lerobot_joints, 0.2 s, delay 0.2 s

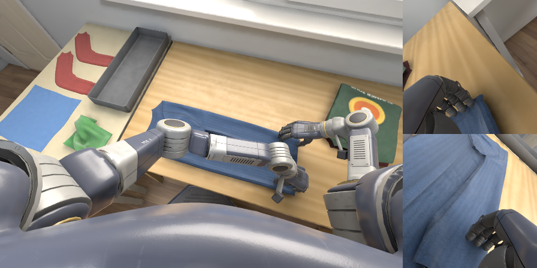R joints 87 38 -74 75 74 -91 -95, 373 -363 28, 0 1 -100, 25 97 1, 56, tips 15 11 124, 21 82 125, 4 82 126, -13 83 122, -27 85 109. L joints -38 48 -72 58 56 -44 -17, 195 -316 29, 0 -1 -100, 25 97 -1, 56, tips 15 -11 124, 21 -82 125, 4 -82 125, -13 -82 122, -27 -85 110. Torso joints 613. Base. Head 3 66. Camera 92 0 691, 41 2 -91, 5 -100 0
{"right_j1.pos": 87.3, "right_j2.pos": 37.9, "right_j3.pos": -74.1, "right_j4.pos": 74.6, "right_j5.pos": 73.9, "right_j6.pos": -90.6, "right_j7.pos": -95.1, "right_grip.pos": 58, "right_thumb_x.pos": 15.1, "right_thumb_y.pos": 11.5, "right_thumb_z.pos": 124.5, "right_index_x.pos": 21.4, "right_index_y.pos": 82.2, "right_index_z.pos": 125.2, "right_middle_x.pos": 4.0, "right_middle_y.pos": 82.5, "right_middle_z.pos": 125.5, "right_ring_x.pos": -12.6, "right_ring_y.pos": 82.7, "right_ring_z.pos": 121.8, "right_little_x.pos": -27.2, "right_little_y.pos": 84.6, "right_little_z.pos": 109.4, "left_j1.pos": -37.5, "left_j2.pos": 48.1, "left_j3.pos": -72.3, "left_j4.pos": 58.5, "left_j5.pos": 55.9, "left_j6.pos": -44.2, "left_j7.pos": -16.9, "left_grip.pos": 58, "left_thumb_x.pos": 14.6, "left_thumb_y.pos": -11.4, "left_thumb_z.pos": 124.3, "left_index_x.pos": 21.2, "left_index_y.pos": -82.3, "left_index_z.pos": 125.2, "left_middle_x.pos": 3.9, "left_middle_y.pos": -82.1, "left_middle_z.pos": 125.2, "left_ring_x.pos": -12.8, "left_ring_y.pos": -82.4, "left_ring_z.pos": 121.9, "left_little_x.pos": -27.1, "left_little_y.pos": -85.1, "left_little_z.pos": 109.5, "t1.pos": 613.1, "forward.pos": 0.0, "left.pos": 0.0, "turn_left.pos": 0.0, "pan.pos": 3.0, "tilt.pos": 65.5}

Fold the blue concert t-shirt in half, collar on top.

{"right_j1.pos": 86.5, "right_j2.pos": 37.1, "right_j3.pos": -74.0, "right_j4.pos": 71.8, "right_j5.pos": 73.5, "right_j6.pos": -88.9, "right_j7.pos": -97.6, "right_grip.pos": 59, "right_thumb_x.pos": 15.1, "right_thumb_y.pos": 11.2, "right_thumb_z.pos": 124.4, "right_index_x.pos": 21.4, "right_index_y.pos": 81.8, "right_index_z.pos": 125.2, "right_middle_x.pos": 4.1, "right_middle_y.pos": 83.0, "right_middle_z.pos": 125.6, "right_ring_x.pos": -12.6, "right_ring_y.pos": 83.3, "right_ring_z.pos": 121.8, "right_little_x.pos": -27.2, "right_little_y.pos": 85.6, "right_little_z.pos": 109.4, "left_j1.pos": -38.9, "left_j2.pos": 47.3, "left_j3.pos": -71.9, "left_j4.pos": 55.2, "left_j5.pos": 56.9, "left_j6.pos": -42.0, "left_j7.pos": -19.0, "left_grip.pos": 59, "left_thumb_x.pos": 14.7, "left_thumb_y.pos": -11.1, "left_thumb_z.pos": 124.3, "left_index_x.pos": 21.2, "left_index_y.pos": -83.0, "left_index_z.pos": 125.2, "left_middle_x.pos": 3.9, "left_middle_y.pos": -82.8, "left_middle_z.pos": 125.2, "left_ring_x.pos": -12.7, "left_ring_y.pos": -82.7, "left_ring_z.pos": 122.0, "left_little_x.pos": -27.0, "left_little_y.pos": -85.1, "left_little_z.pos": 109.5, "t1.pos": 613.0, "forward.pos": 0.0, "left.pos": -0.1, "turn_left.pos": 0.0, "pan.pos": 3.0, "tilt.pos": 65.5}
